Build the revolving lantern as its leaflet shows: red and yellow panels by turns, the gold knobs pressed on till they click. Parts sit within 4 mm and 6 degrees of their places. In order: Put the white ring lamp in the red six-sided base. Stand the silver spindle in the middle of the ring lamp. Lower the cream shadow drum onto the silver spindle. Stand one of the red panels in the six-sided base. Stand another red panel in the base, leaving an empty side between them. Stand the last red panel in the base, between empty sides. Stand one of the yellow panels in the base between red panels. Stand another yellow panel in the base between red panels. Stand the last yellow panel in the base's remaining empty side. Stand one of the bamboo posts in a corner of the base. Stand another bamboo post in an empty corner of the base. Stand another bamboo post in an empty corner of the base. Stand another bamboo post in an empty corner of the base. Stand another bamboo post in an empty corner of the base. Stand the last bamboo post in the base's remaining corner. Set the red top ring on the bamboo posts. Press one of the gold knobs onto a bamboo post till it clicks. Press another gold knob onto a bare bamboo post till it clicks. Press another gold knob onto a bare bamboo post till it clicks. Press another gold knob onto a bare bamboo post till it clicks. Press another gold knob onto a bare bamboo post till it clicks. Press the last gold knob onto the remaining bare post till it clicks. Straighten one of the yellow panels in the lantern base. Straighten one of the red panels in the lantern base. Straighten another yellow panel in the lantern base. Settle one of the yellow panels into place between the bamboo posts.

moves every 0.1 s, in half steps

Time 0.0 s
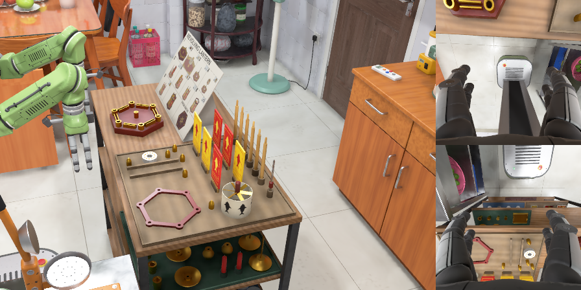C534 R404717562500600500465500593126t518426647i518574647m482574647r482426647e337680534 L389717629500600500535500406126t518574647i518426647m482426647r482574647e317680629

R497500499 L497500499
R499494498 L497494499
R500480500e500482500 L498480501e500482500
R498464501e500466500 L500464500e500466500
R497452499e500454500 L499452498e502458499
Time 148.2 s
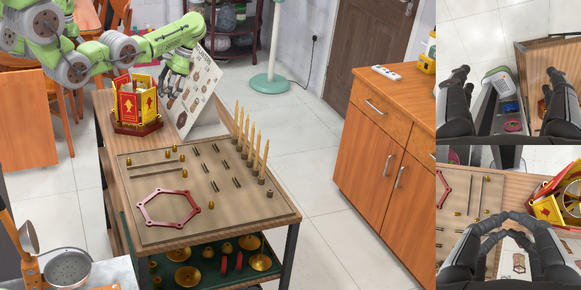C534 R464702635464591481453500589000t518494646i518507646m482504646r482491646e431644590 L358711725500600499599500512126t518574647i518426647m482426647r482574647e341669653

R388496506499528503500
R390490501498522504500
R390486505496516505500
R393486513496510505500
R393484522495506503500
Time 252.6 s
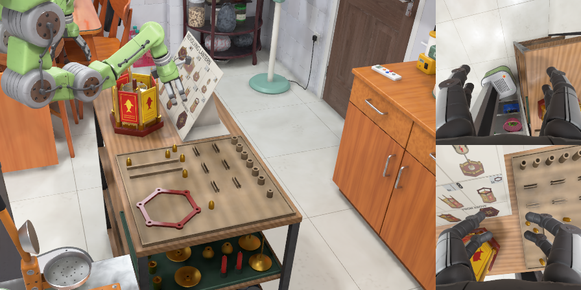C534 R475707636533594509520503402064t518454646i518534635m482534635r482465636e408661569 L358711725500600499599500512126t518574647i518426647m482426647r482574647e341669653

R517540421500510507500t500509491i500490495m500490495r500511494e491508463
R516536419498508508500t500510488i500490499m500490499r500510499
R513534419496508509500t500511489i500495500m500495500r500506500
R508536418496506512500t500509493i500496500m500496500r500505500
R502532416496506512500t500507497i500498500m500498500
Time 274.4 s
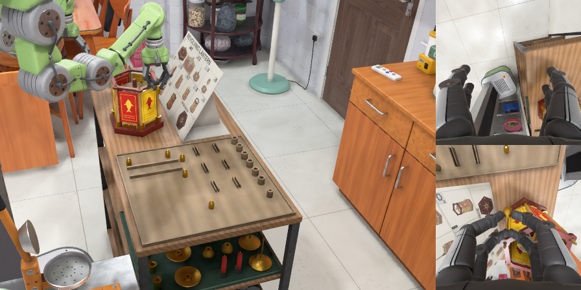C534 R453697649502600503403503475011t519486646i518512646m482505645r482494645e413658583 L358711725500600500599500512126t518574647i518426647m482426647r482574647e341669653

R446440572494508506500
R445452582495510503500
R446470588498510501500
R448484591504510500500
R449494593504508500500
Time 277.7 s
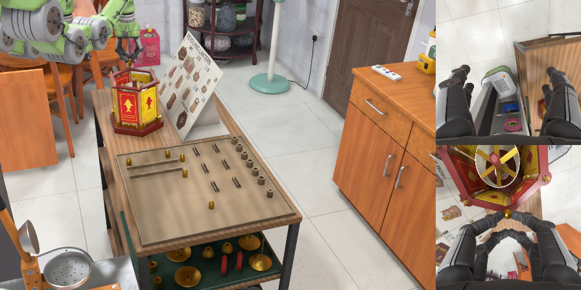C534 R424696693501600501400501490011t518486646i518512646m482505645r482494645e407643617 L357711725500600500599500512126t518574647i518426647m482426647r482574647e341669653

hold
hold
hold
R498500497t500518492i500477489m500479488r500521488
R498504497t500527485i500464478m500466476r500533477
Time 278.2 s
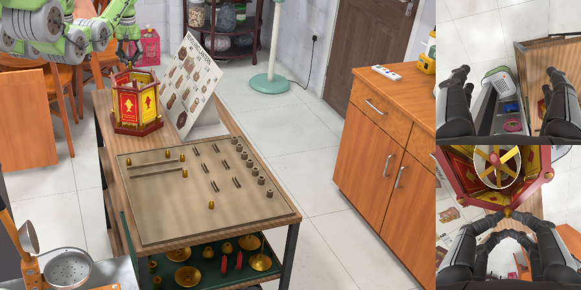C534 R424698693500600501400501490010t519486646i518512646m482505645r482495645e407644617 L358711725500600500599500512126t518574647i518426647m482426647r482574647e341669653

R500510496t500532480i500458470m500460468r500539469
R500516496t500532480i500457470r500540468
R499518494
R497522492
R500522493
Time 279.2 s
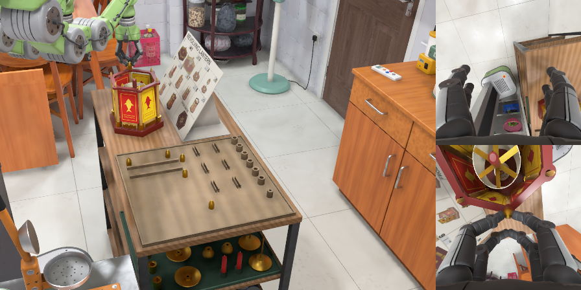C534 R424699693501600500400501490009t519488645i518512646m482504645r482495645e407644618 L358711725500600500599500512126t518574647i518426647m482426647r482574647e341669653

R500492496
R500486496
R500486496
R498490497
R498494497
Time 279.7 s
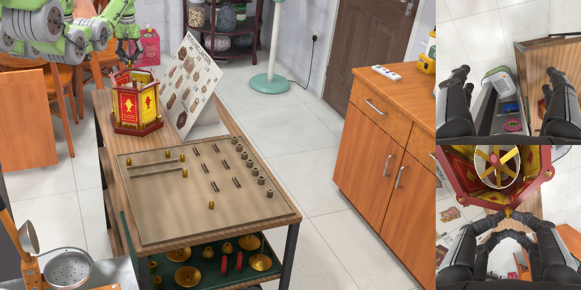C534 R424697693500600501400501490009t519488645i518512646m482504645r482495645e407644617 L358711726500600500599500512126t518574647i518426647m482426647r482574647e341669653

hold
hold
hold
R500498496
Rt500528484i500459472m500463472r500537472
R500504496t500523489i500466480m500470480r500530480
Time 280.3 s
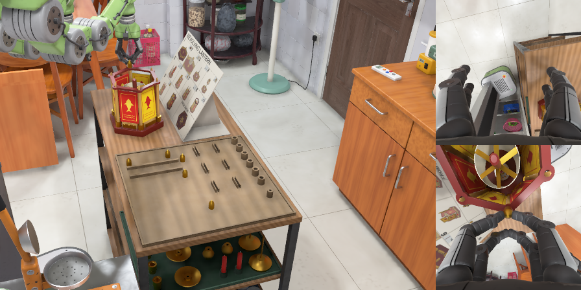C534 R424697693500600501400500490009t519488645i518512646m482504645r482495645e407644617 L358711726500600499599500512126t518574647i518426647m482426647r482574647e341669653

R500510496t500518491i500471485m500476485r500525485
R500508496t499516493i500476488m500479488r500521488
Rt499514494i500479490m500482490r500518490
Rt500512495i500481492m500484492r500516492
Ri500483493m500486493r500515493
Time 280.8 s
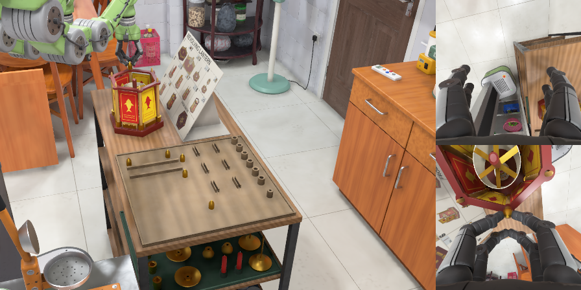C534 R424698693500600501400501490010t518486646i518512646m482505645r482494645e407644617 L358711725500600500599500512126t518574647i518426647m482426647r482574647e341669653

Rt500511495i500484493m500487493r500514493
Rt500510496m500487494r500513494
Ri500485494m500488494r500512494
Rt500507497i500489496m500491496r500509496
Rt500503499i500496499m500497499r500503499
R498494497t500499500i500501500m500501500r500499500
R500480496t500499500i500501500m500501500r500499500
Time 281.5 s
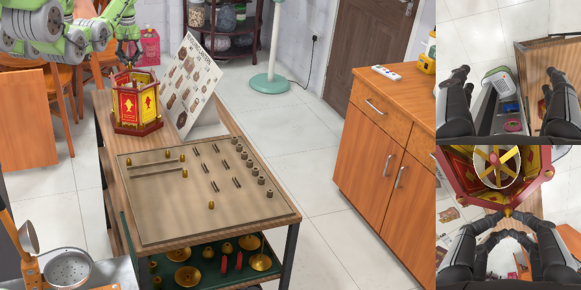C534 R424698693501600501400501490014t519485646i518514647m482507646r482493646e407644617 L358711725500600500599500512126t518574647i518426647m482426647r482574647e341669653

R500466493t500498500i500502500m500502500r500498500
R500466481498506501500t500496500i500503500m500505500r500495500
R503476463494510501500t500491500i500509500m500514500r500486500
R510480433494510501500t500493500m500514501
R518480408496508500500t500497500r500490501
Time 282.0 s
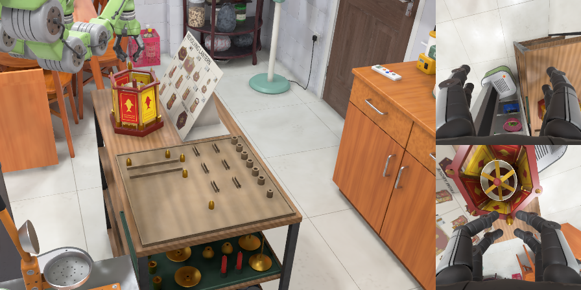C534 R426690683500600499400500496029t519477646i518522647m482519646r482481646e407645613 L358711726500600499599500512126t518574647i518426647m482426647r482574647e341669653

R526486394498502501500
R531494391498496501500
R531504391498496501500m500501500r500499500
R530512389498498501500m500501500r500499500
R535518393
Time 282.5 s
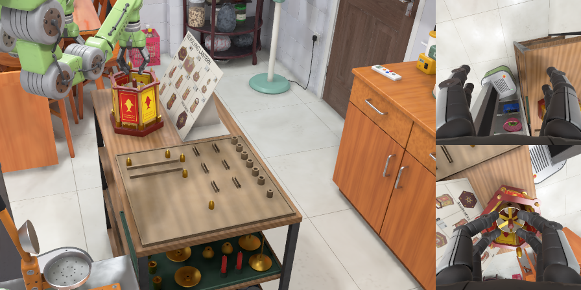C534 R433690658500600500400500495030t519477646i518523647m482522647r482478647e407654589 L358711725500600499599500512126t518574647i518426647m482426647r482574647e341669653

R541522396497500499500
R548530404496498500500
R553540408497494502500
R554554417
R551566423499500498500
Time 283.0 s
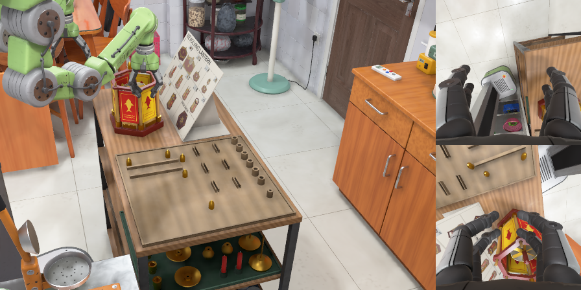C534 R446700633498600500400498493030t519477646i518523647m482523647r482477647e407661572 L358711725500600499599500512126t518574647i518426647m482426647r482574647e341669653

R551574431502502496500
R550578436504504495500
R548582444
R548584452501500497500
R542582462501498497500
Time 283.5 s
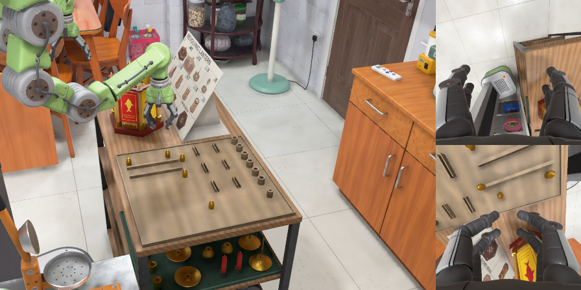C534 R462724617500600502400500494030t519477646i518523647m482523647r482477647e407673563 L358711725500600500599500512126t518574647i518426647m482426647r482574647e341669653

R534578472499496498500
R522566482497496499500
R511548491498496501500
R502528496
R498514497
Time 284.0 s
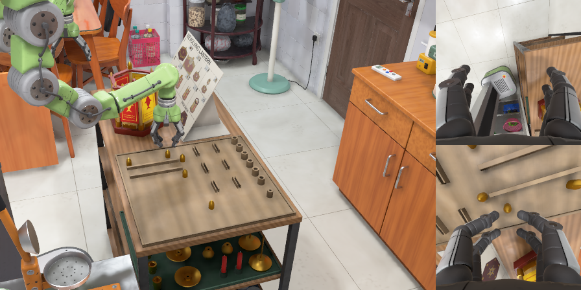C534 R466738614499600500400499491030t519477646i518523647m482523647r482477647e409678562 L358711725500600500599500512126t518574647i518426647m482426647r482574647e341669653

R499506498
R499504498
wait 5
R499500498
hold
hold
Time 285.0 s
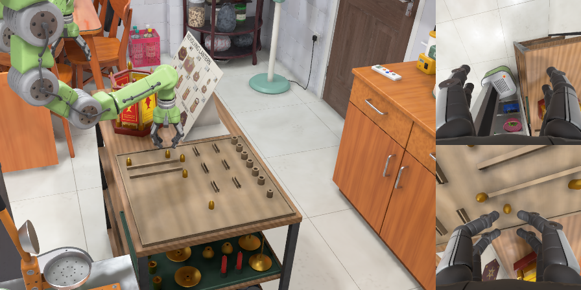C534 R466738614500600500400500491030t519477646i518523647m482523647r482477647e408678562 L358711725500600500599500512126t518574647i518426647m482426647r482574647e341669653

R499498498
hold
R499500498
R500512500
R500526500499498498500
R502528499
R501524497500500500500
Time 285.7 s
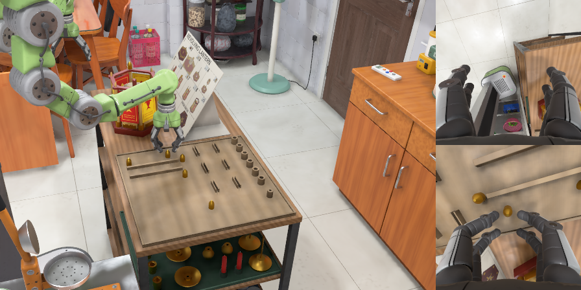C534 R466743614500600499401500490030t519477646i518523647m482523647r482477647e408679562 L358711725500600500599500512126t518574647i518426647m482426647r482574647e341669653

R499512498
R499504498
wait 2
Rt500502500i500497500m500497500r500503500
Rt500505500i500495500m500494500r500505500
Ri500495500r500505500
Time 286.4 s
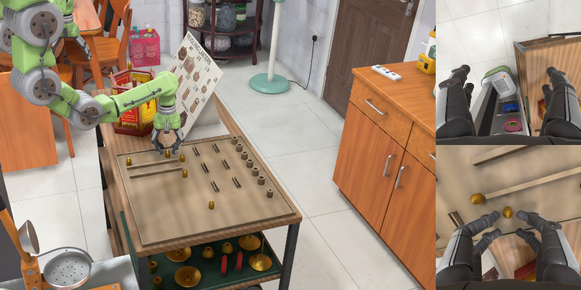C534 R466745614500600500400500490026t519479646i518521647m482520647r482479647e409679563 L358711725500600500599500512126t518574647i518426647m482426647r482574647e341669653

Rt500505500i500495500m500494500r500505500
Rt500505500i500495500m500494500r500505500
Rt500505500i500495500m500494500r500505500
Rt500505500i500495500m500494500r500505500
Rt499500500i500499500m500494500r500505500
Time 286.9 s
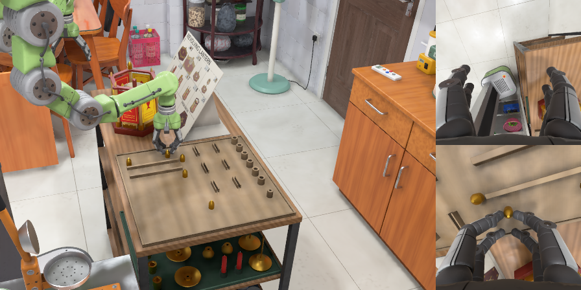C534 R466745614500600500400500490014t519486647i518515647m482512647r482487647e409679563 L358711725500600500599500512126t518574647i518426647m482426647r482574647e341669653

Rt500499500m500494500r500505500
Rm500494500r500506500
Rr500506500
Rt500502499i500497499m500498499r500502499
Rt500507497i500489496m500491495r500508495
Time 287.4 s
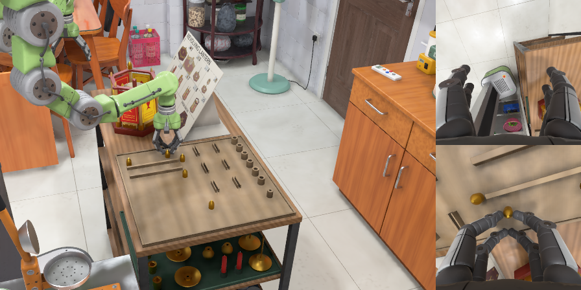C534 R466745614500600500400500490014t519485647i518515647m482506648r482492647e409679563 L358711725500600500599500512126t518574647i518426647m482426647r482574647e341669653

Rt500512495i500482493m500484491r500515492
R499496498t500514494i500479490m500480489r500519490
R499480498t500514494m500481490
R497460499i500481491
R495434503498502501500
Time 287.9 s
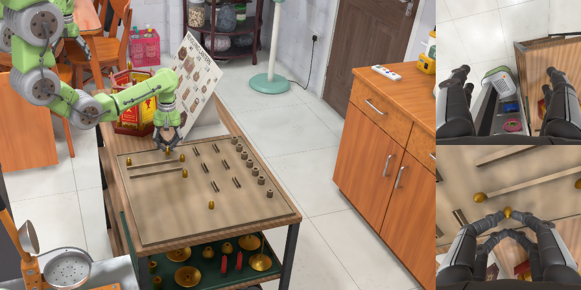C534 R466741614500600500400500490010t519486646i518512646m482504646r482494646e408678562 L358711725500600500599500512126t518574647i518426647m482426647r482574647e341669653

R490414511498504501500
R482402521502506499500
R476400529503508498500
R468402539505512497500
R459410547507516496500
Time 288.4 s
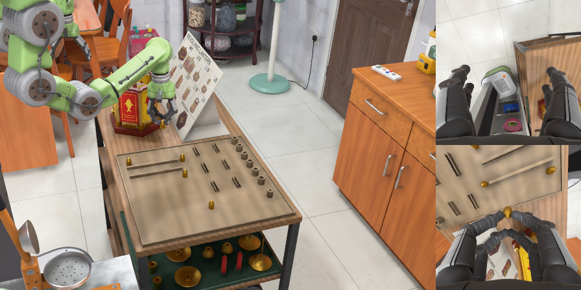C534 R461716621502600502400502497010t519486646i518512646m482504646r482494646e408672565 L358711725500600500599500512126t518574647i518426647m482426647r482574647e341669653

R451418557508516497500
R445426563504516500500
R441432565499514503500
R440436566495512508500
R437446572494510509500
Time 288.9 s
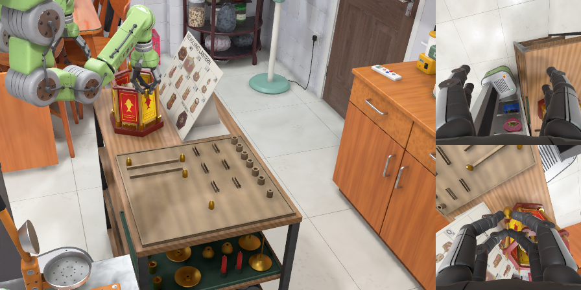C534 R446696638503600503401502511010t519486646i518512646m482504646r482494646e407662574 L358711725500600500599500512126t518574647i518426647m482426647r482574647e341669653

R434458576494510506500
R431474578503514501500
R429486579511518498500
R424494575509522499500
R422498572504522502500
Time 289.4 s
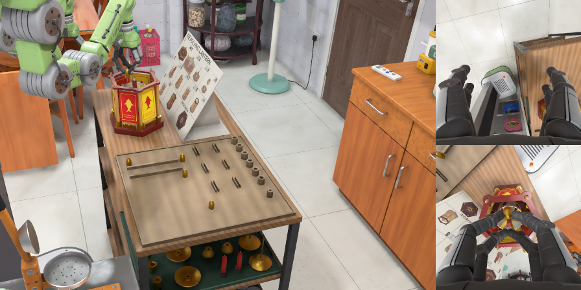C534 R427690660502600504404501526010t519486646i518512646m482504646r482494646e404658589 L358711726500600500599500512126t518574647i518426647m482426647r482574647e341669653

R427502569498520504500
R439504564496518505500
R455506552497514502500
R471506537498510501500
R486508516501506502500
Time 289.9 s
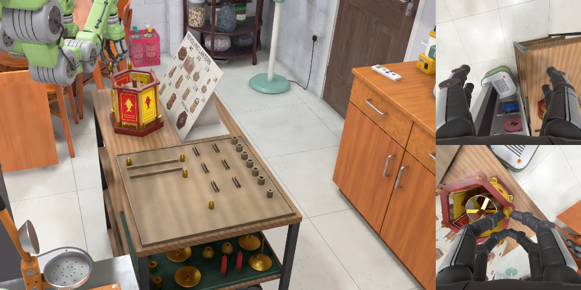C534 R412691675501600499408501540010t519486646i518512646m482504646r482494646e400655604 L358711726500600500599500512126t518574647i518426647m482426647r482574647e341669653

R496508500
R501506494
hold
R501500497
hold
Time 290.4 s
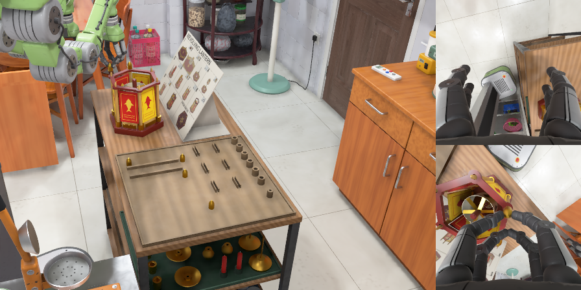C534 R411693676500600500409500541010t519486646i518512646m482504646r482494646e400657605 L358711725500600500599500512126t518574647i518426647m482426647r482574647e341669653

hold
hold
hold
hold
hold
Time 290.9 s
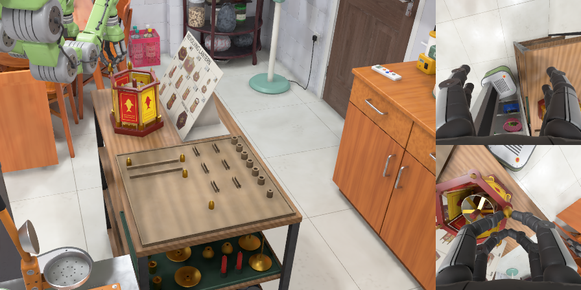C534 R411693677500600500409500541010t519486646i518512646m482504646r482494646e400657605 L358711725500600500599500512126t518574647i518426647m482426647r482574647e341669653

R500498493
Re498458489
hold
hold
R502498499
R503500498501500497500
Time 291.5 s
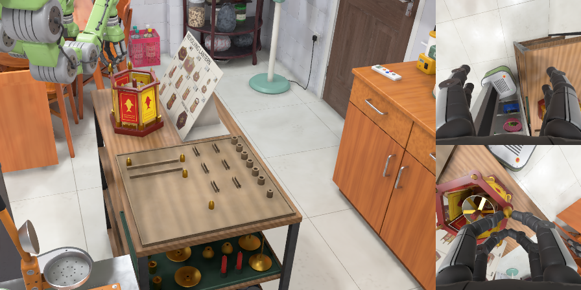C534 R411693676500600500409500541010t519486646i518512646m482504646r482494646e400657604 L358711725500600500599500512126t518574647i518426647m482426647r482574647e341669653

R503502498
R501504497e500498500
R500508496e501500497
R500514496e501504497
R500518496e501508497
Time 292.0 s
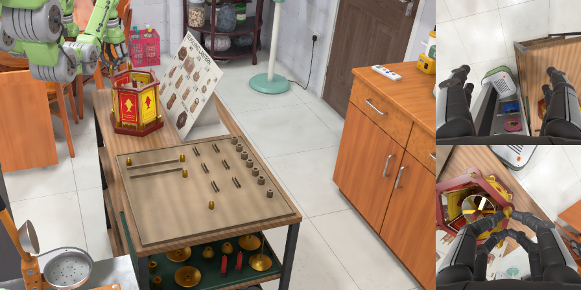C534 R412695676501600500409501541010t519486646i518512646m482504646r482494646e400658604 L358711725500600500599500512126t518574647i518426647m482426647r482574647e341669653

R500518496e501508497
Re501504497
R501502497
hold
hold
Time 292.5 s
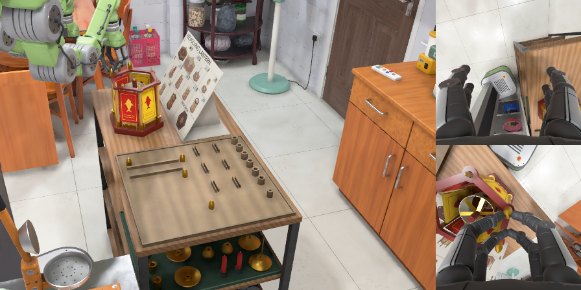C534 R412698676501600500409501541010t519486646i518512646m482504646r482494646e400659603 L358711725500600500599500512126t518574647i518426647m482426647r482574647e341669653

R498498497
hold
hold
R499498498
hold
hold
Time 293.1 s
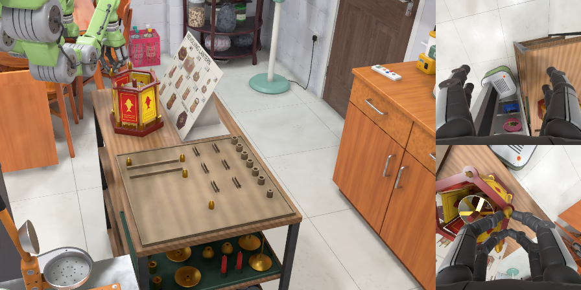C534 R412698677501600500409501541010t519486646i518512646m482504646r482494646e400659603 L358711725500600500599500512126t518574647i518426647m482426647r482574647e341669653

hold
R498502497t500522489i500470483m500471481r500528482
R498504497t500532480i500458470m500460467r500540468
R500508496i500457469m500459466r500541467
R501516494
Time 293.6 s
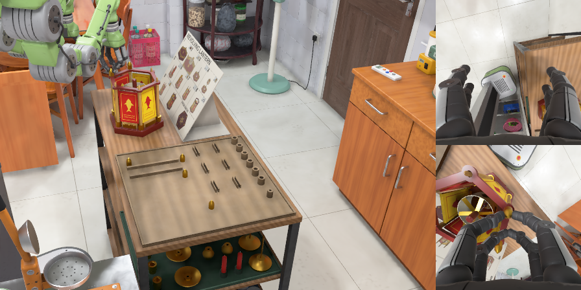C534 R412698677501600501409501541009t519488645i518513646m482503645r482494645e400659603 L358711725500600500599500512126t518574647i518426647m482426647r482574647e341669653

R500520493
R499522494
hold
hold
hold
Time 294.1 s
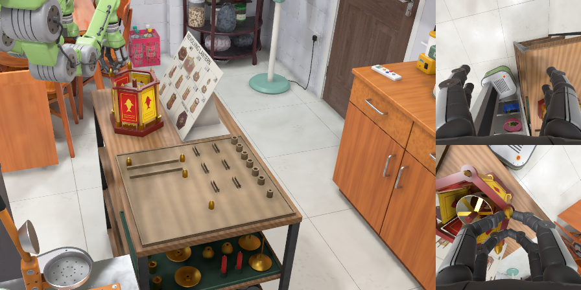C534 R412699677501600501409500541009t519488645i518513646m482503645r482494645e400659604 L358711725500600500599500512126t518574647i518426647m482426647r482574647e341669653

R500510493
R500500493
R501494494
R500488496
R500486496
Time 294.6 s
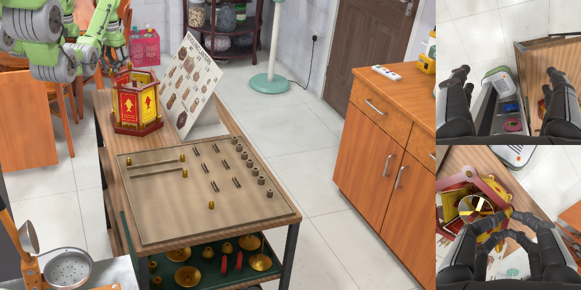C534 R412698677501600500409501541008t519488645i518513646m482503645r482494645e400659603 L358711726500600499599500512126t518574647i518426647m482426647r482574647e341669653

R497488495
hold
hold
R501498497
hold
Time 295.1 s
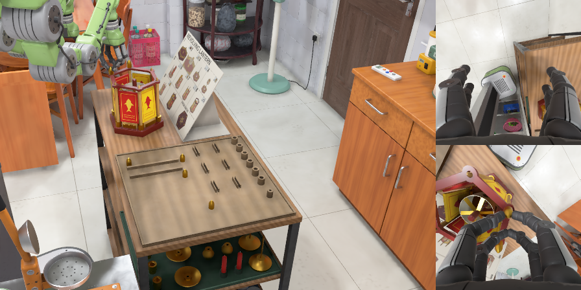C534 R412696676501600500409501541008t519488645i518513646m482503645r482494645e400658603 L358711725500600500599500512126t518574647i518426647m482426647r482574647e341669653

hold
hold
R500506496t500528484i500459472m500462470r500538472
R500512496t500523488i500466480m500468478r500531480
Rt500518491i500472485m500474484r500526485
Rt500516493i500476488m500478487r500522488
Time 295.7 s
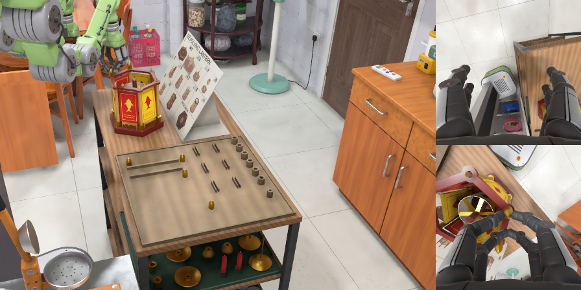C534 R412698676501600500409501541009t519488646i518512646m482503645r482494645e400659603 L358711725500600500599500512126t518574647i518426647m482426647r482574647e341669653

R501500497t500514494i500479490m500481489r500519490
Rt500513495i500481492m500483491r500517492
Rt500512495i500483493m500484492r500516493
Rt500511495i500485493m500485492r500514493
Rt500508497i500488496m500489495r500511495
R498498497t500503499i500496498m500496498r500504498
R498494497t500499500i500501500m500501500r500499500
R500480496t500499500
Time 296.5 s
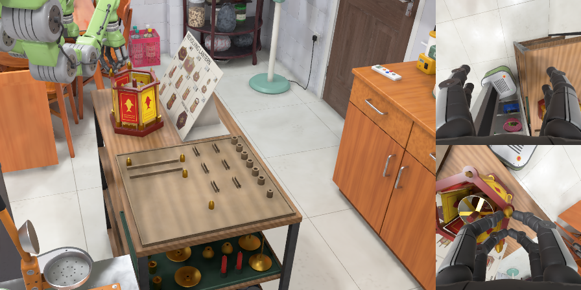C534 R412698676501600500409501541013t519485647i518514647m482506646r482492646e400659603 L358711725500600500599500512126t518574647i518426647m482426647r482574647e341669653

R501464494t500498500i500501500m500501500r500499500
R513460483500496500500t500496500i500503500m500505500r500495500
R525466465498492501500t500491500i500509500m500515500r500487500
R544470442494490501500m500516500r500487500
R558476424492490503500t500496500
